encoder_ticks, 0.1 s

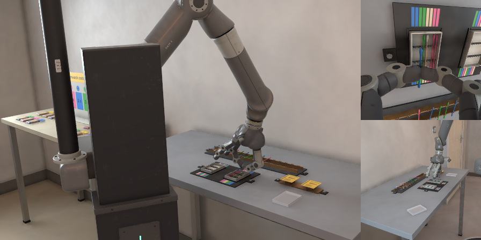R joints 89 35 0 116 13 45 -150, 139 -445 44, 26 13 -96, 84 45 29, 0, tips 0 -10 157, 30 104 172, 0 6 159, -30 103 172. Torso joints 755. Base. Camera -1118 135 580, 93 -26 -24, -28 -96 -5
3061,2449,2047,3366,2196,2561,346,0,0,-10,157,30,104,172,0,6,159,-30,103,172,755,0,0,2048

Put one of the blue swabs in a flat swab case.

3067,2458,2049,3380,2199,2546,337,0,0,-10,156,30,105,171,0,4,158,-30,103,172,755,0,0,2048
